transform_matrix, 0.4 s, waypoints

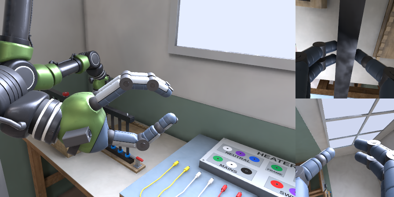R 404 -221 508, 97 0 25, -25 0 97, 30, tips 0 -24 146, 12 23 147, -12 23 147. L 226 461 233, -2 -3 -100, 70 71 -4, 21, tips 0 21 146, 12 -18 146, -12 -18 146. Base. Camera 357 -504 619, 8 94 -34, 100 -8 3
right matrix: 0.003 -0.254 0.967 0.404 1.000 0.001 -0.003 -0.221 0.000 0.967 0.254 0.508; gripper: 0.030; thumb: 0.000 -0.024 0.146; index: 0.012 0.023 0.147; middle: -0.012 0.023 0.147
left matrix: -0.711 0.702 -0.025 0.226 0.703 0.711 -0.033 0.461 -0.006 -0.041 -0.999 0.233; gripper: 0.021; thumb: 0.000 0.021 0.146; index: 0.012 -0.018 0.146; middle: -0.012 -0.018 0.146
base: 0.000 0.000 0.000

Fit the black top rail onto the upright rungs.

left matrix: -0.712 0.702 -0.025 0.226 0.702 0.711 -0.033 0.461 -0.006 -0.041 -0.999 0.221; gripper: 0.006; thumb: 0.000 0.012 0.143; index: 0.012 -0.011 0.144; middle: -0.012 -0.011 0.144
